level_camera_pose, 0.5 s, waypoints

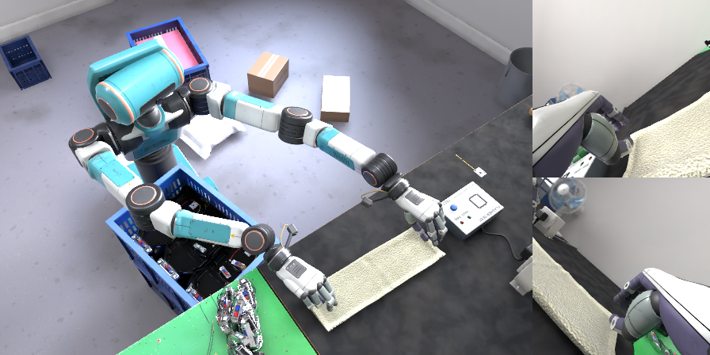R 106 1016 370, 46 78 -42, 58 -62 -53, 20, tips 15 30 122, 23 65 123, 6 65 123, -9 30 76, -18 32 67. L 390 1015 533, 41 78 -47, -52 63 58, 21, tips 15 -29 122, 24 -65 123, 6 -65 123, -9 -31 78, -18 -32 69. Camera 1819, -3 81 59, 100 4 0
R527754342546578458558438447020t500500500i500500500m500500500r500500500l500500500 L598754383541578453448563558021t500500500i500500500m500500500r500500500l500500500

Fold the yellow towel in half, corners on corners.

R520744349545579458558438447032t500492500i500507500m500508500r500501502l500500504 L593744390541579455447561558030t500506501i500494500m500493500r500501499l500499501
